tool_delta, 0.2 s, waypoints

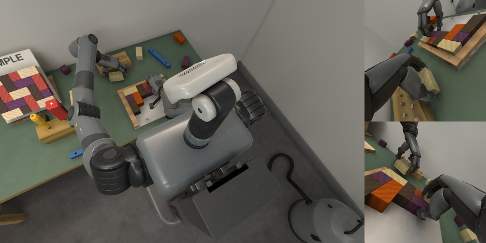R -73 846 558, -19 93 33, -45 -38 81, 41, tips 16 17 124, 26 75 125, 6 75 125, -13 40 66. L -273 858 633, 3 100 1, -97 3 -23, 68, tips 17 -5 124, 27 -89 125, 6 -89 125, -13 -40 62. Base. Camera 905, 9 91 40, 99 -10 0

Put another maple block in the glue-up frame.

R497503483501499501503t500498500i500503500m500503500r500500500 L507490464500500498485t501487500i499507500m500507500r500500497 B500500500
